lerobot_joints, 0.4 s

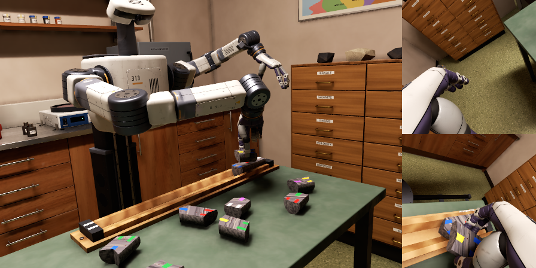R joints 79 15 -78 72 113 -83 -72, 520 35 98, 0 0 -100, -61 80 0, 41, tips 15 18 124, 23 74 125, 6 74 125, -10 43 56, -22 42 51. L joints 61 107 -41 123 95 -69 23, 400 440 267, 0 0 -100, -100 0 0, 96, tips 15 12 123, 21 -106 124, 4 -106 125, -13 -107 122, -28 -104 102. Torso joints 687. Base. Camera 1024 -783 366, -62 75 -21, 78 63 -6
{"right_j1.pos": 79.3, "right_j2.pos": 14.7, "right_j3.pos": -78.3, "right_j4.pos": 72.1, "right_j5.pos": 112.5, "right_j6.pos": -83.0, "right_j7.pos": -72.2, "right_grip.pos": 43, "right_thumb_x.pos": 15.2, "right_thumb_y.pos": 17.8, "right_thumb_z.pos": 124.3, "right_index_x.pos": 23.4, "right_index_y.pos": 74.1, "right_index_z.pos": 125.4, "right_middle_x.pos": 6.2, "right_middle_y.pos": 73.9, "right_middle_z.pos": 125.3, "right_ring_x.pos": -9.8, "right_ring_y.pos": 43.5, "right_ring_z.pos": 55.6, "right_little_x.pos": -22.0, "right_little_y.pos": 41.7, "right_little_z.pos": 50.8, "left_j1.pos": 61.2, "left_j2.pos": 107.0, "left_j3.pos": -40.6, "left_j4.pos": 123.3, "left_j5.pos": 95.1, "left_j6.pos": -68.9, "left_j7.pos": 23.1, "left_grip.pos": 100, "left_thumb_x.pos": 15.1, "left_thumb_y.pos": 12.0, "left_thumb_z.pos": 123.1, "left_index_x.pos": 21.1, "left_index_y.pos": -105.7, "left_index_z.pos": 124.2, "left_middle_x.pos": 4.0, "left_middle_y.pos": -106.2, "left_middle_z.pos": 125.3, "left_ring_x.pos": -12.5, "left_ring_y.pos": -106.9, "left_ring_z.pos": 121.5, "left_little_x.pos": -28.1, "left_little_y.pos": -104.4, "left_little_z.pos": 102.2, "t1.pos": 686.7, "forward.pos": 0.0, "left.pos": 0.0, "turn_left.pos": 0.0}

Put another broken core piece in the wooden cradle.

{"right_j1.pos": 80.0, "right_j2.pos": 10.2, "right_j3.pos": -81.3, "right_j4.pos": 70.7, "right_j5.pos": 114.4, "right_j6.pos": -102.1, "right_j7.pos": -100.8, "right_grip.pos": 27, "right_thumb_x.pos": 18.1, "right_thumb_y.pos": 53.8, "right_thumb_z.pos": 113.3, "right_index_x.pos": 22.4, "right_index_y.pos": 56.1, "right_index_z.pos": 121.4, "right_middle_x.pos": 5.7, "right_middle_y.pos": 56.9, "right_middle_z.pos": 119.3, "right_ring_x.pos": -9.9, "right_ring_y.pos": 43.7, "right_ring_z.pos": 55.4, "right_little_x.pos": -21.5, "right_little_y.pos": 41.1, "right_little_z.pos": 51.6, "left_j1.pos": 61.2, "left_j2.pos": 107.0, "left_j3.pos": -40.5, "left_j4.pos": 123.3, "left_j5.pos": 95.1, "left_j6.pos": -68.9, "left_j7.pos": 23.2, "left_grip.pos": 100, "left_thumb_x.pos": 15.1, "left_thumb_y.pos": 12.0, "left_thumb_z.pos": 123.1, "left_index_x.pos": 21.1, "left_index_y.pos": -105.7, "left_index_z.pos": 124.2, "left_middle_x.pos": 4.0, "left_middle_y.pos": -106.2, "left_middle_z.pos": 125.3, "left_ring_x.pos": -12.5, "left_ring_y.pos": -106.9, "left_ring_z.pos": 121.5, "left_little_x.pos": -28.1, "left_little_y.pos": -104.4, "left_little_z.pos": 102.2, "t1.pos": 686.3, "forward.pos": 0.0, "left.pos": 0.0, "turn_left.pos": 0.0}
